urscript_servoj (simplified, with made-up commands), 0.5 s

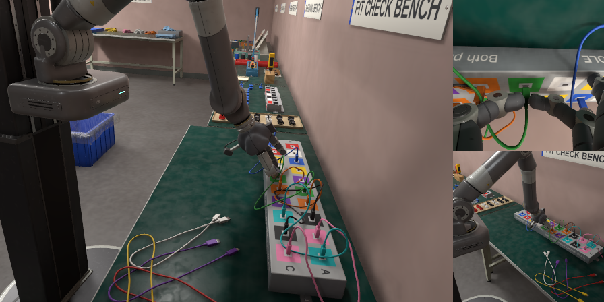R joints 5 47 19 120 16 -25 -100, 644 152 825, 56 21 -80, -22 97 11, 5, tips 0 -17 159, 30 97 175, 0 10 161, -30 97 175. Torso joints 786. Base. Camera 689 -799 1280, -20 90 -39, 97 24 6
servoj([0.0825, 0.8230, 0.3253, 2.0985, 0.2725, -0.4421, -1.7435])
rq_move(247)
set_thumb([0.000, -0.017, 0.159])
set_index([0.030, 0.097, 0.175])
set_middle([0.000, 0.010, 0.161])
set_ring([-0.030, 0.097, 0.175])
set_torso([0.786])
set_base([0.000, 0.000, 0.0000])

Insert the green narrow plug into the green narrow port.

servoj([0.2069, 0.9051, 0.4078, 2.0863, 0.1115, -0.4763, -1.6962])
rq_move(255)
set_thumb([0.000, 0.006, 0.143])
set_index([0.030, 0.095, 0.176])
set_middle([0.000, -0.024, 0.134])
set_ring([-0.030, 0.096, 0.176])
set_base([0.000, 0.000, 0.0003])
